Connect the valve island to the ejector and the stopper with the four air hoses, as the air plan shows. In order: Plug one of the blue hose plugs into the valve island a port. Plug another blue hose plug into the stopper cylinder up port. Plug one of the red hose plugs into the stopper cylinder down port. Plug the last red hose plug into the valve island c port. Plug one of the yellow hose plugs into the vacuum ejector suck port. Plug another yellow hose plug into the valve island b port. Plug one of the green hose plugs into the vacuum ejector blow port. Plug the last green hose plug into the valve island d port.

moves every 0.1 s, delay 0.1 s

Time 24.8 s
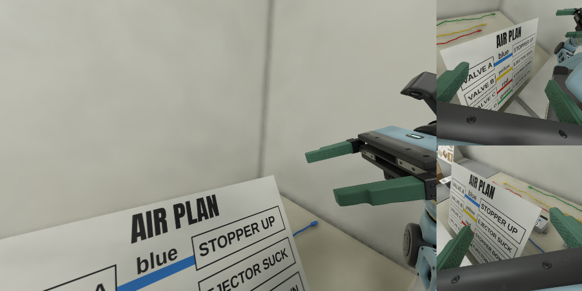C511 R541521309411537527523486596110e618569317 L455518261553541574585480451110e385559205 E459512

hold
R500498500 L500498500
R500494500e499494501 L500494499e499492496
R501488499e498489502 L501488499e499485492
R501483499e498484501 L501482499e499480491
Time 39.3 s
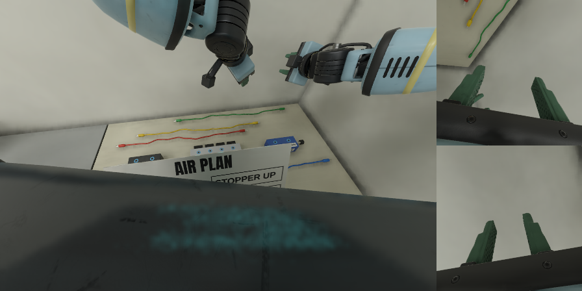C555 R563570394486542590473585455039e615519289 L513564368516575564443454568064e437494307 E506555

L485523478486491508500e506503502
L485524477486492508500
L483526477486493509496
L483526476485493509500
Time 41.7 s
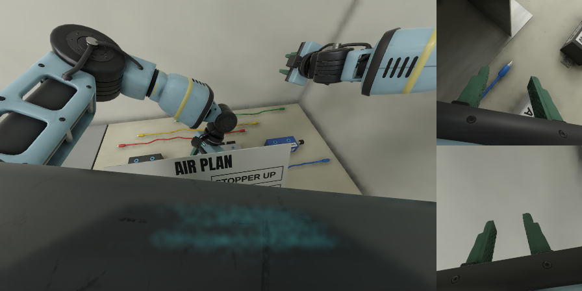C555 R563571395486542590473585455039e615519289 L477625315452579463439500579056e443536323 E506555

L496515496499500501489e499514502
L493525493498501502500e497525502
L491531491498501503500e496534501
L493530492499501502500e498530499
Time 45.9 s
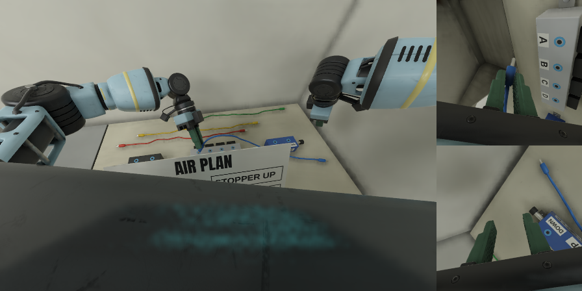C555 R596598349549585518462539416039e619524287 L483613330534572439533552579013e406557316 E506555

R507514488484492501500 L500507509509502483500e486510492
R506512490486492501500 L499509509509502483500e487510491
R505510492488493501500 L498511509510501484500
R503507494492495500500 L498510508510500486500
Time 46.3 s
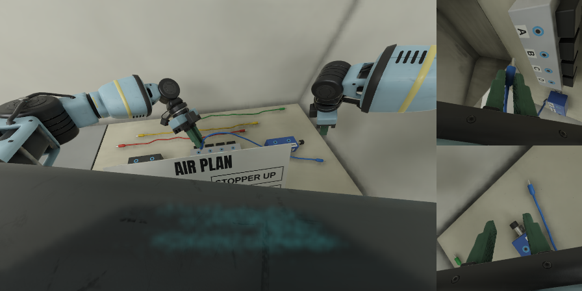C555 R599604343546589503473517405039e620526287 L483617333550568446547531583013e400562312 E506555

R502505496495497500500 L498511506508500488500
R501502498497498500500 L498508505506500491500
L499505503504500494500
L500502501503500497500
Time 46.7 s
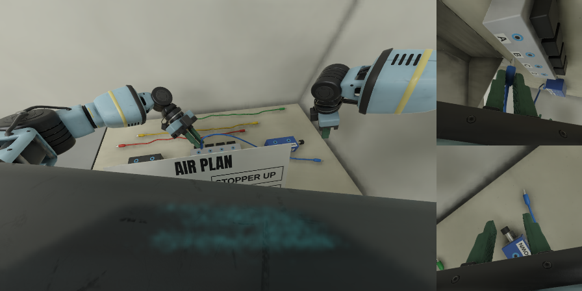C555 R600606342546589497478508403039e620528288 L482621336562564454552511585013e396568308 E506555

hold
hold
hold
L498502500500501500500
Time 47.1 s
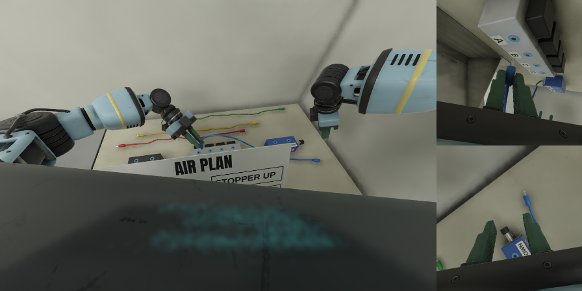C555 R600606342546589497478508403039e619528288 L482622336564563456552507585013e395568307 E506555

L496504500500502500500
L494506500500503499500
L493507500501503499500
L493508500501503500500
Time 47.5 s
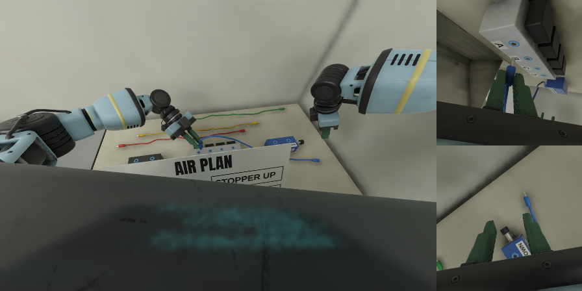C555 R600606342546589497478508403039e619528288 L480623336563563454554507584013e396569307 E506555

L493508501501502500500
L496508500
L498508500500501500500
L499506500
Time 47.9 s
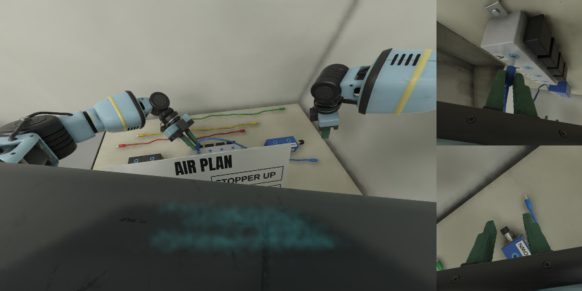C555 R600606342546589497478508403039e619528288 L477627336561563453557506582013e396571306 E506555

L500504500
L499504500
hold
hold
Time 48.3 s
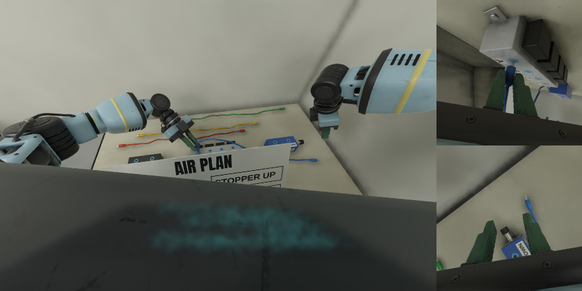C555 R600606342546589497478508403039e619528288 L477628337561563452558506582013e397572307 E506555

hold
L500505500
L500508500
L499509500
L499509500e501500501
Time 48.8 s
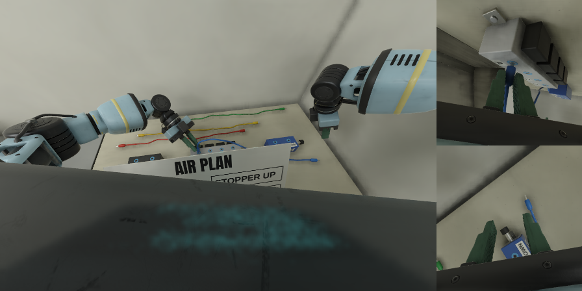C555 R600606342546589497478508403039e619528288 L477629337561563452558506581012e397572307 E506555

L499512500
L499513500
L499514500
L499515500
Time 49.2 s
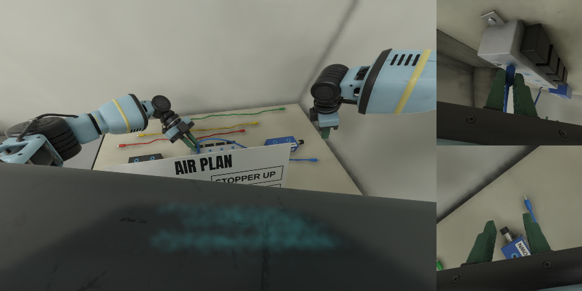C554 R600606342546589497478508403039e619528289 L477630337562561451558505581012e398572307 E506555

L499511500
hold
L499508500
L499505500
L499501500
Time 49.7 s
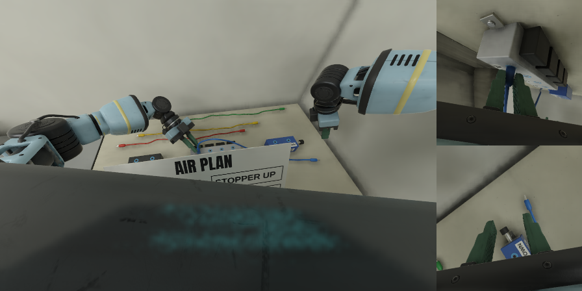C554 R600606342546589497478508403039e619528289 L477631337562561451558505581012e398573307 E506555

L499499500
L499498500
hold
hold
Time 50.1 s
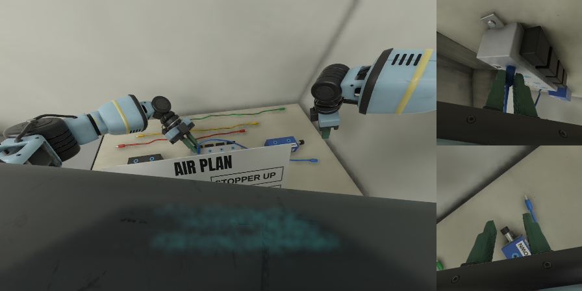C555 R600606341546589497478508403039e619527288 L477630336561563452558506582012e397572306 E506555

L499498500500500500500
hold
L500500500
hold
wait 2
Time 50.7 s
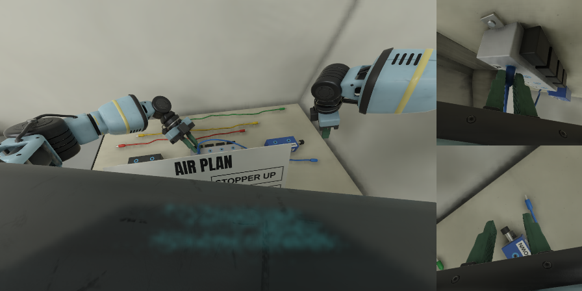C555 R600606341546589497478508403039e620527288 L478631336561563453557506582012e397572306 E506555

R500501500 L500500500500500500517
hold
hold
hold
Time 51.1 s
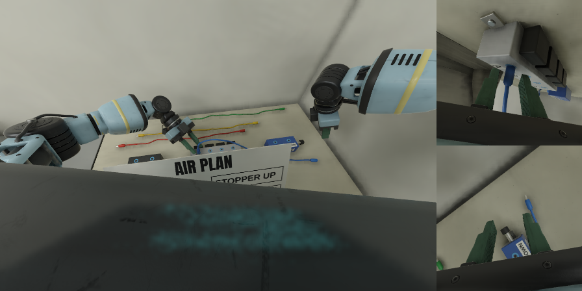C555 R600606341546589497478508403039e620527288 L478630336561563453557505582029e397572306 E506555

L499500500
L496496502
L492490505
L488484509499499502500
L485481513498498504504
